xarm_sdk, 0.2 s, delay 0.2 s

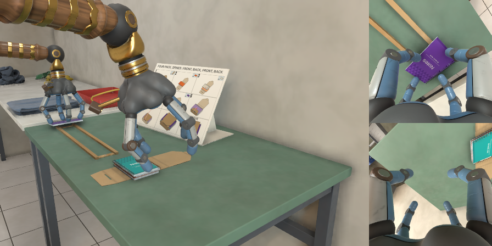R 680 -137 941, 33 5 -94, 58 78 24, 120, tips 0 -70 178, 70 0 179, 0 70 179, -69 0 179. L 198 554 835, 9 -11 -99, -82 -57 -1, 106, tips 0 63 179, 45 0 175, 0 -63 179, -44 0 175. Base. Camera 706 -793 1184, 2 96 -27, 100 -3 -1
right.set_servo_cartesian([680.0, -137.3, 940.7, 165.5, 12.9, 139.9])
right.set_gripper_position(524)
right.move_thumb(0.0, -70.1, 178.5)
right.move_index(69.5, 0.0, 178.8)
right.move_middle(0.2, 69.9, 178.7)
right.move_ring(-69.5, 0.0, 178.7)
left.set_servo_cartesian([198.3, 554.1, 834.6, -179.4, -7.8, -55.6])
left.set_gripper_position(462)
left.move_thumb(0.0, 62.8, 178.6)
left.move_index(45.3, -0.3, 175.1)
left.move_middle(-0.2, -63.0, 178.7)
left.move_ring(-44.4, 0.1, 175.2)
base.move(0.0, 0.0, 0.0)

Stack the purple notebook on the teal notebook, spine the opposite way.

right.set_servo_cartesian([679.9, -137.5, 940.8, 165.5, 12.9, 139.9])
right.set_gripper_position(525)
right.move_thumb(0.0, -70.3, 178.5)
right.move_index(69.9, 0.0, 178.8)
right.move_middle(0.2, 70.8, 178.7)
right.move_ring(-69.8, 0.0, 178.8)
left.set_servo_cartesian([198.6, 553.8, 859.2, -180.0, -0.3, -55.2])
left.set_gripper_position(399)
left.move_thumb(0.0, 50.1, 175.8)
left.move_index(44.4, -0.3, 174.7)
left.move_middle(-0.3, -44.1, 174.7)
left.move_ring(-44.9, 0.2, 175.1)
base.move(0.1, 0.0, 0.0)
